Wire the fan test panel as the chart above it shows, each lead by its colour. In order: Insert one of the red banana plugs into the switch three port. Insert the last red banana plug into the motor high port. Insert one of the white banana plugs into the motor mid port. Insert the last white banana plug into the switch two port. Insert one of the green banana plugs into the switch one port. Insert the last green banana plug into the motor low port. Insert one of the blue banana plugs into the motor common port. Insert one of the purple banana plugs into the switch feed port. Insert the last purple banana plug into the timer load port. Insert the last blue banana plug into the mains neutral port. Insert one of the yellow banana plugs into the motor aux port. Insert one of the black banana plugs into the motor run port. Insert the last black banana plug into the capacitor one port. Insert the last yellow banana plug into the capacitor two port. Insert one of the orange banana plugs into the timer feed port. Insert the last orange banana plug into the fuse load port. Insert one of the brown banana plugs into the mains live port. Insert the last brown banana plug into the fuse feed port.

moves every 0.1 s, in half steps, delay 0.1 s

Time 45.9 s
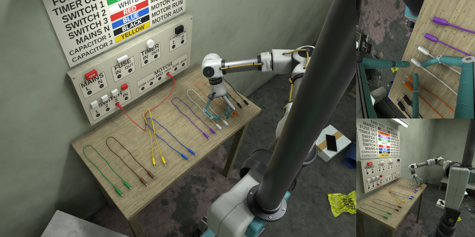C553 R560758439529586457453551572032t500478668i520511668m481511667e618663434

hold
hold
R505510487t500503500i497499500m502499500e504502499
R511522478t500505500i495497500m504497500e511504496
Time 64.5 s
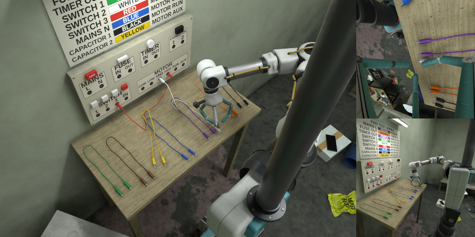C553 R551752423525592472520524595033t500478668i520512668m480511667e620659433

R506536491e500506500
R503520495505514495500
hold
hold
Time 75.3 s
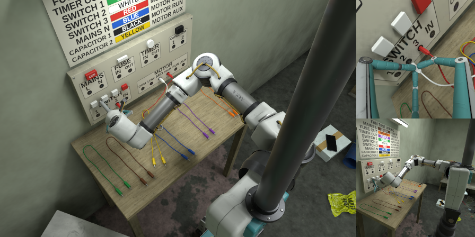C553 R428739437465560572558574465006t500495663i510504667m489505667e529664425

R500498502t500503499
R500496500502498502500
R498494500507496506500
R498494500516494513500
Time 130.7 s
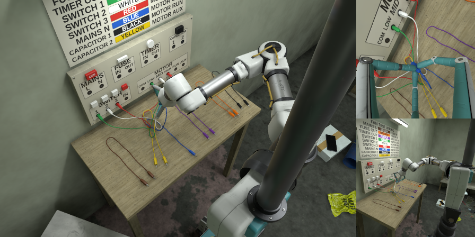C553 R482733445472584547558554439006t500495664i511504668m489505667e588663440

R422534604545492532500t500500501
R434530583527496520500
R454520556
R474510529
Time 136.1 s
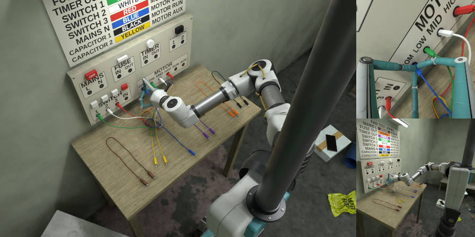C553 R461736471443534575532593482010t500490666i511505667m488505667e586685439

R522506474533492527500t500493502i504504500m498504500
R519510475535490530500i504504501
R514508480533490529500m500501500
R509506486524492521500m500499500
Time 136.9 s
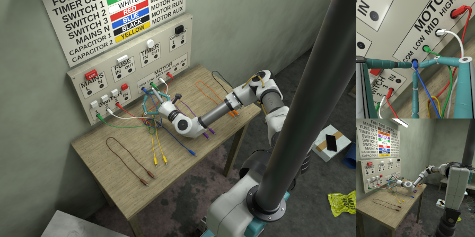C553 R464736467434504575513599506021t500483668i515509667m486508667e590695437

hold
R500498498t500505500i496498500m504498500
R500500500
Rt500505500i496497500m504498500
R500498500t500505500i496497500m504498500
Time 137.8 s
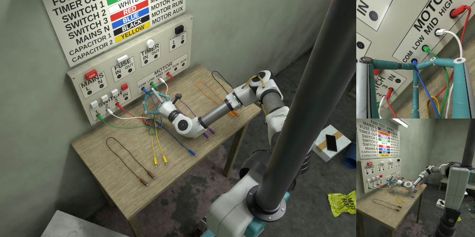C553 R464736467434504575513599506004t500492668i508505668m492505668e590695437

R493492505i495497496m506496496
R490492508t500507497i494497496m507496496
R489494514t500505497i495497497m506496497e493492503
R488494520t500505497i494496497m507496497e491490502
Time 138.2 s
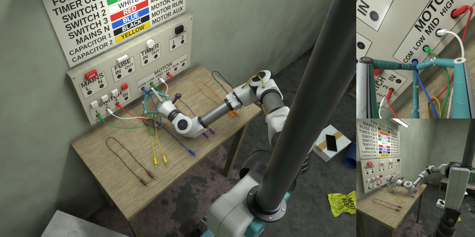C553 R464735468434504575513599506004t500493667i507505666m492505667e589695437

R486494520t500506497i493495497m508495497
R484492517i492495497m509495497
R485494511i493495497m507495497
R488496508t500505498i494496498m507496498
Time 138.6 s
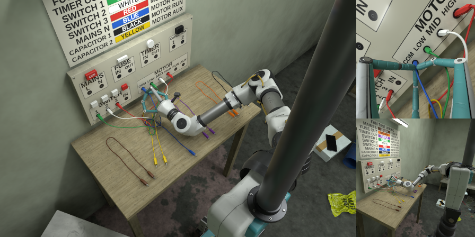C553 R463735469434504575513599506004t500493666i507505666m492505666e588694437

R490498510t500506498i493495498
R492500511t500506497i493495497m508495497
Rt500507497i492494497m509494497
Ri491494496m510494496
Rt500508496i490494496
Rt500509496m511493495
Rt500509495i489493495m512493494
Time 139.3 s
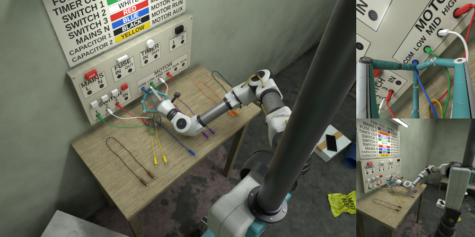C553 R463735469434504575513599506004t500493666i508505665m492505666e588694437

hold
Rt500510495i488492494m513492494
R494500507t500504497i494496497m507495496
R497500504t500493500i504502500m497502500
R500500502t500485502i511506502m490506502
R502498498t500484503i513508503m488508503
Ri512507503m491505502
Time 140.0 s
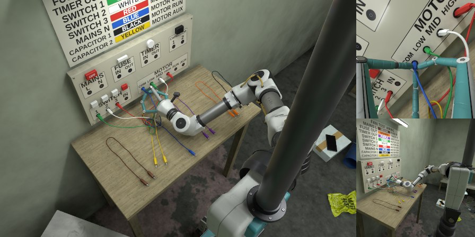C553 R462735470434504575513599506020t500482667i514508666m486508667e588694437

R508496489t500498500i508505502
R521486476493498496500
R541474457481496492500
R567460442457494481500
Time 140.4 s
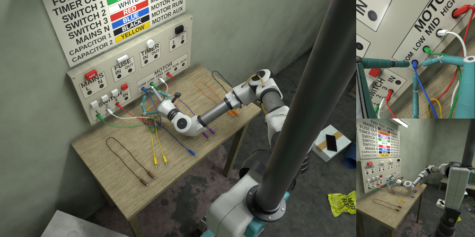C553 R465735467434507575514599503035t500477668i523513668m480512668e591693437

R583452431430492473500i501500500e625406499
R588452430407496477500i498499500m501500500e628392491
R581460431393502482500i497498499
R574470438388516487500i497498499
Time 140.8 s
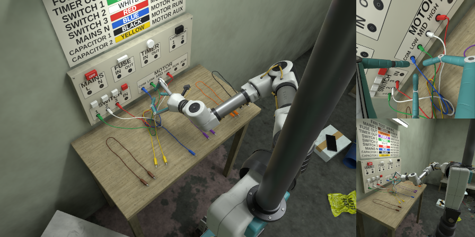C553 R476731459435539565525592470035t500477668i522513668m480512668e605683437

R566478446386528489500i498499499
R561484451389540485500
R561488453389550482500
R560492455395560476500
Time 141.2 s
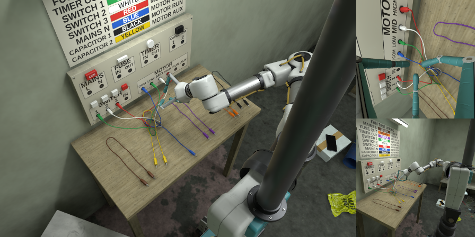C553 R489730449448577536518551416033t500477668i520512667m481512668e617667435

R558494457400568469500e478444506
R553496458408576463500e457450512
R553498460415582456500e446454514
R551500461424586450500
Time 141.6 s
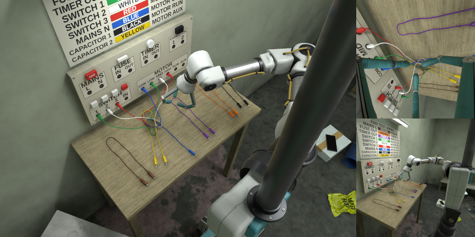C553 R498731443467594510491508401033t500477668i520512667m481512668e614661435

R553504462434590444500
R550510463445592440500
R550512465454594434500e430478512
R550516467465596430500
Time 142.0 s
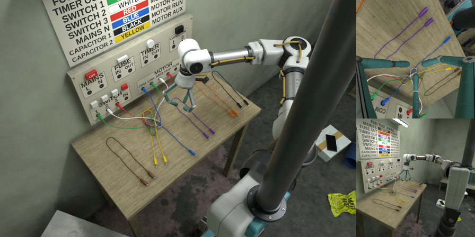C553 R509733435498598482438484423033t500477668i520512667m481512668e602655438

R551518468474596427500
R551522468487598426500
R553526468495598423500e446496505
R553530468507600428500e463494503
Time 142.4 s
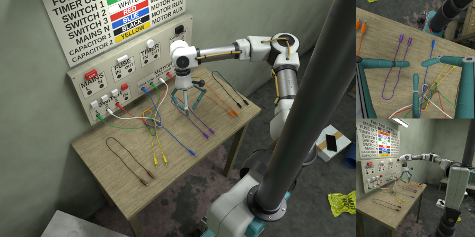C553 R519736429521591466407509466033t500477668i520512667m481512668e593653439

R555534468516602432500e488490500
R558540467525604440500e509492498
R560544467532604445500
R555560468537604448500
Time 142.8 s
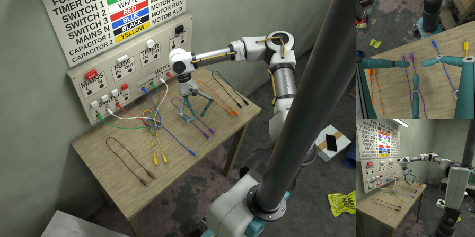C553 R528742424531586460411542520033t500477668i520512667m481512668e592651439

R550570474536600452500
R537576481530580461500
R525574487520554473500
R514558493511530486500
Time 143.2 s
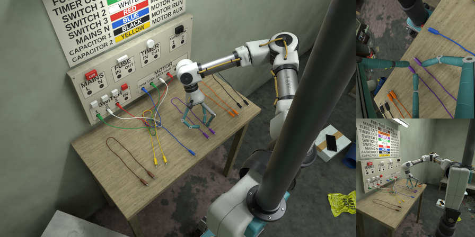C553 R535753421532586459442552563033t500477668i520512667m481512668e595654439

R505536497e491512502
R503516496
hold
R498500498
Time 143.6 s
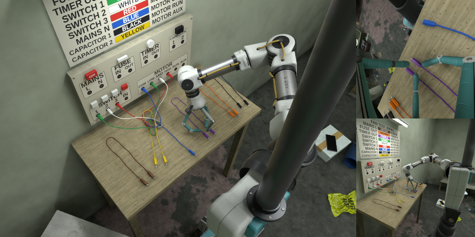C553 R536758421532586459447552567033t500477668i520512667m481512668e594655439

hold
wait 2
R504512489500502500500t500502500i499499500m501499500
R510524480t500505500i496497500m504497500
R513534476t500505500m504497500
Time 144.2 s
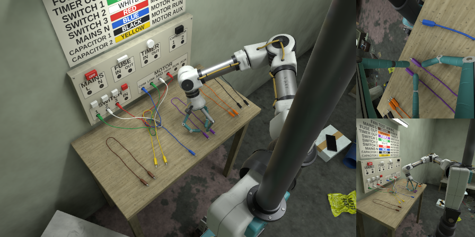C553 R536759421532586459447552568031t500479668i519511667m481511668e594656439

R513534478502502500500t500505500i496498500m504497500
R507528485t500505500i496498500m504497500
R504520491t500505500i496498500m504498500
R501512496t500505500i496498500m505498500
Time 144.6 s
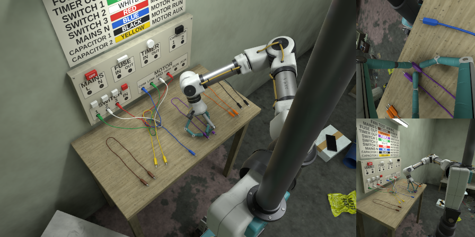C553 R537764418531586459448551568019t500485668i515508667m486508668e595657439

Rt500505500i496498500m504498500
Rt500501500i496498500m500501500
Ri499500500m501500500
Rt500505497i496498497m505498497
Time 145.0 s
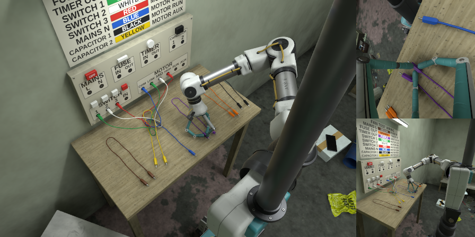C553 R537765418531586460448551569012t500487668i511506668m488506667e595658440

R501506496m506498497
Rm506498498
R501504496
R501498496
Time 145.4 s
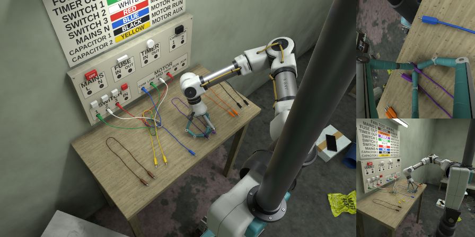C553 R537765418531586460448551569010t500490665i511505667m489505667e595658440

R501492496
R501480496
R501470494t500502500i494498497m507498497
R501460496t500502500i493497497m508497497
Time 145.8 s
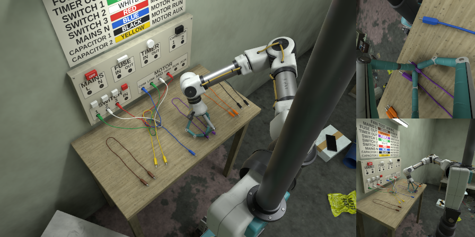C553 R537764418531586460448551569008t500492665i511505667m489505667e595658439

R501458496t500503499i492497496m508497496
R500466498t500502499
hold
hold
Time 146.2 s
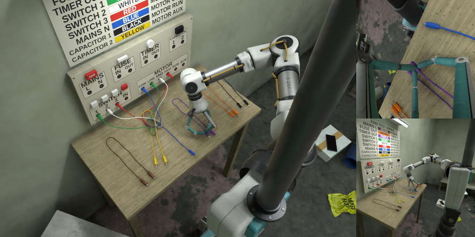C553 R537758418531586460448551569007t500494664i511505667m489504668e598656439

hold
R498496498
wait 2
R492472498497492504500e494488499
R484446499492482509500e496476497
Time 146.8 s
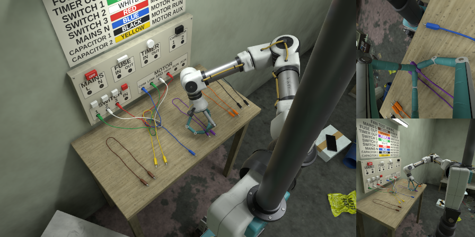C553 R537757418531586459448551568007t500494664i511505667m489504668e597655439

R463424503484456519500
R446418503477432532500
R431424506473412543500
R423434507471402551500
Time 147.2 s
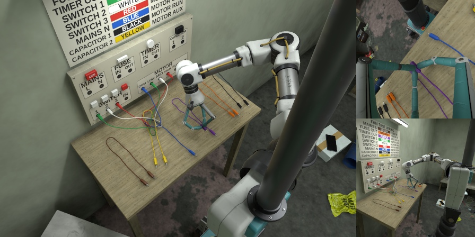C553 R532747418531586460428549550007t500494664i511505667m489504668e595652439

R419444508478398557500t500501500i491497496m509498495e475498503
R419454506487396563500t500502500i490496495m511497494e489498502
R421460506499396567500t500503499i489496494m512497493e500498500
R421466506506396569500e515504499
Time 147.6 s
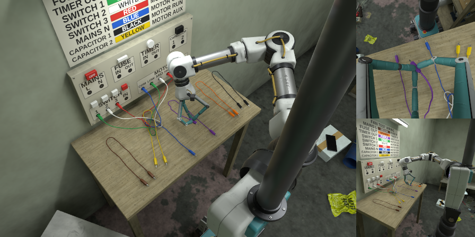C553 R517738421523592467403521491006t500495664i511504667m489504668e590651439

R421468508513396566500t500502499e518508500
R421470508522396564500e525506499
R421476506528396561500t500501500e525506499
R421482508537396559500
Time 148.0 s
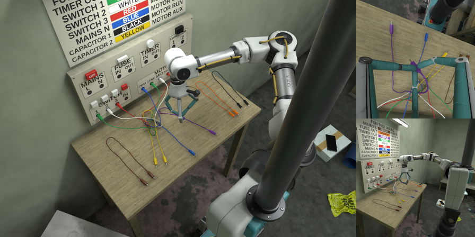C553 R506735423506598481416494446006t500495663i511504667m489504668e592651439

R418486510544398554500
R418488512551398551500
R418490512558400546500
R415492515565402542500
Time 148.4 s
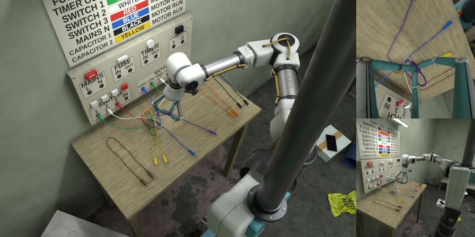C553 R490733427479598503466496406006t500495663i511504667m489504668e595654439

R411498519574408538500e501534504
R405502524581412535500e495538505
R398508528588416530500
R391512535590424529500
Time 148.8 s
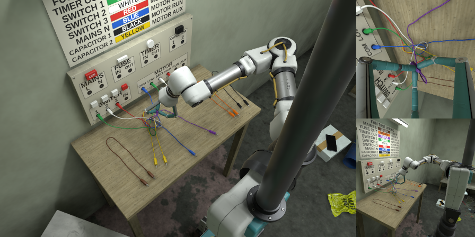C553 R474733433455586525511533406006t500495663i511504667m489504668e594660440

R385522546587438526500
R380532557576456526500t500501501i488497493
R394534560553474521500
R417530555530486514500
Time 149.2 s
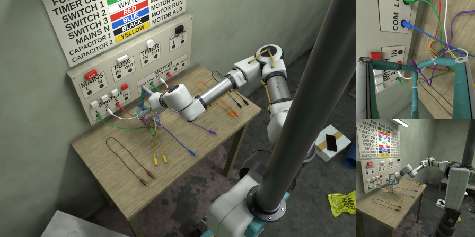C553 R455736442436565541528569434006t500495664i511505667m489504668e585670441

R449518539
R473510523
hold
hold
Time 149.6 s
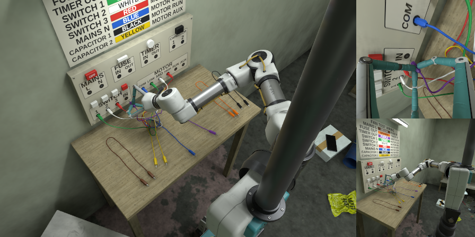C553 R448738448433561542528574438006t500495664i511505667m489504668e582674441

hold
hold
hold
R492496509502498500500m513498493
R484494517502494502500
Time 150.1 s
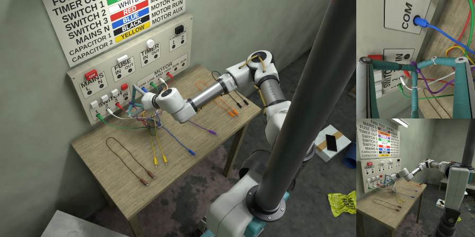C553 R448738448433560543527574438006t500495664i511505667m489504668e582674441

R480496520
R483498515
hold
hold
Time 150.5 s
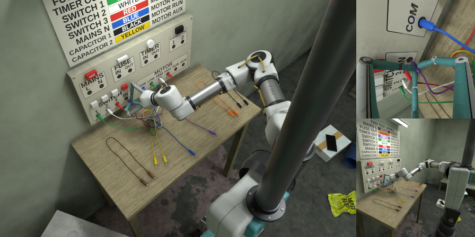C553 R445738451431560541528574439006t500495664i511505667m489504668e581674441

R496496499
R494496499t500500501
R496496499504500503500e498498500
R498496500507502506500e502510498
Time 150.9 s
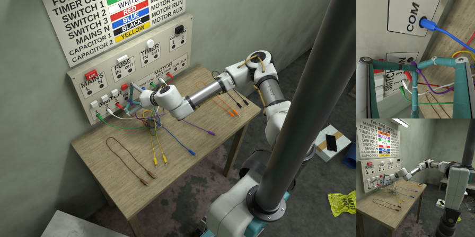C553 R444738451431560541528574439006t500495664i511505667m489504668e581674441

R500496502516506513500
R500498502524510523500
R500498502530514531500
R500498500530514533500t500501499
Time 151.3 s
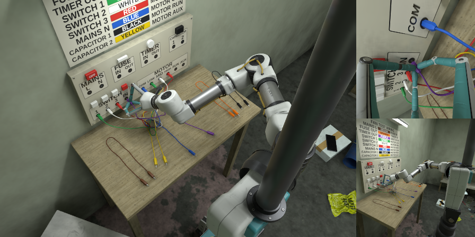C553 R444737452428548550518582447006t500495665i511505667m489504668e581681440

R500496498523510525500
Rt500504498i488495495m512495494
R498494498t500504498
hold
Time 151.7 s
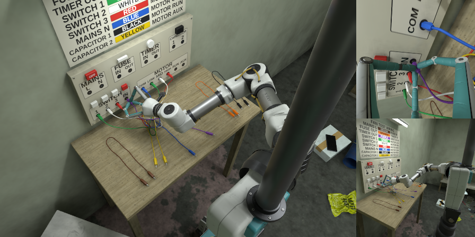C553 R444737453426536557507589454006t500496664i511505667m489504668e581688439

Ri488495494m513495493
hold
hold
R498494502
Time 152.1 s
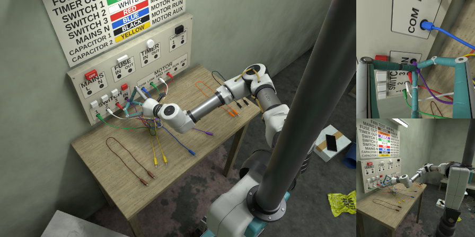C553 R444736453425535557507589455005t500496664i511505667m489504668e581688439

R495494503t500506496i485493492m516493491
R493492507i484493491
R490494510
R489494512
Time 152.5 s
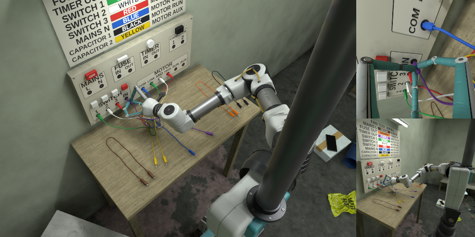C553 R444736453425535557507589455005t500497663i511505667m489504668e581688439

R491494513
R492494511i484492491m517493490
R492496509
hold
